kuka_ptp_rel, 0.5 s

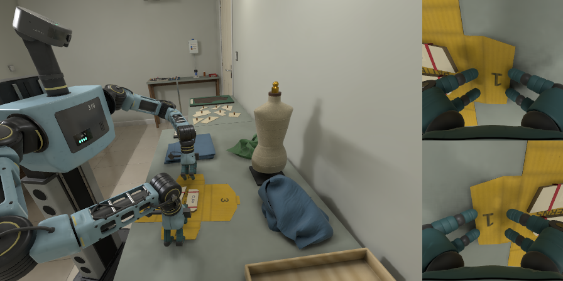R joints 58 43 -75 98 73 -78 -46, 463 -145 6, -2 16 -99, -13 98 17, 40, tips 19 -29 113, 19 28 112, -19 28 112, -19 -29 113. L joints 51 48 -71 110 66 -79 -24, 424 140 6, 2 -17 -99, -14 98 -17, 41, tips 19 29 113, 19 -28 112, -19 -28 112, -19 29 113. Torso joints 642. Base. Camera 676 -552 564, -18 87 -45, 98 17 -6

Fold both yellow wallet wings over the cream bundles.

R: PTP_REL {A1 2.34, A2 -2.16, A3 1.14, A4 2.07, A5 0.95, A6 -3.71, A7 3.79}
R: GRIP(37.4)
R: SET_thumb({thumb_x 0.0, thumb_y 0.9, thumb_z 0.1})
L: PTP_REL {A1 2.74, A2 -3.08, A3 1.14, A4 0.75, A5 1.37, A6 -4.14, A7 2.98}
L: GRIP(37.9)
L: SET_ring({ring_x 0.0, ring_y -0.5, ring_z -1.5})
